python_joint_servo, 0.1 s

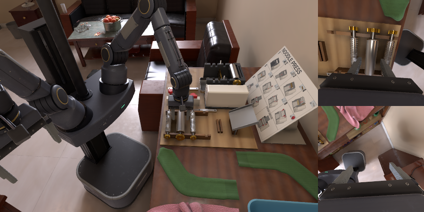R joints 49 1 36 80 -20 94 -16, 363 -406 394, 0 0 -100, 0 -100 0, 110. L joints -11 44 -2 98 -27 45 -33, 482 129 79, 0 0 -100, -90 -44 0, 56. Torso joints 509. Base. Camera 766 -461 786, -41 59 -69, 85 52 -6
right.servo_j([0.860, 0.010, 0.621, 1.403, -0.346, 1.640, -0.280])
right.gripper.move(0.110)
left.servo_j([-0.200, 0.768, -0.028, 1.714, -0.475, 0.777, -0.579])
left.gripper.move(0.056)
torso.move(0.509)
base.move(0.000, 0.000, 0.000)

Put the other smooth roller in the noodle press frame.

left.servo_j([-0.198, 0.782, -0.032, 1.716, -0.479, 0.760, -0.576])
base.move(0.000, 0.000, -0.001)
